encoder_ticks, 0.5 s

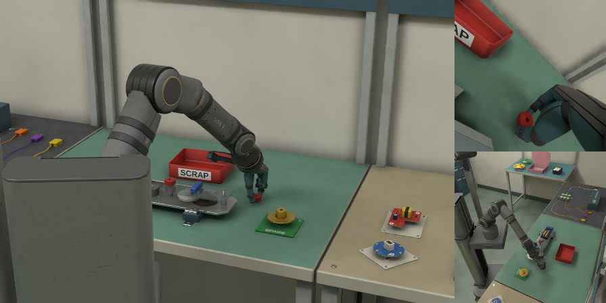R joints 33 34 -7 97 23 12 -22, 487 -323 865, 0 0 -100, 80 -60 0, 10, tips 13 24 104, 13 56 105, 5 38 53. Torso joints 514. Base. Camera -1179 -163 1664, 92 -5 -38, -5 -100 0
2425,2438,1965,3156,2310,2187,1802,10,13,24,104,13,56,105,5,38,53,514,0,0,2048

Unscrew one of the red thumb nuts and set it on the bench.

2429,2439,1969,3156,2310,2186,1797,12,13,22,104,13,58,105,5,37,53,514,0,0,2048
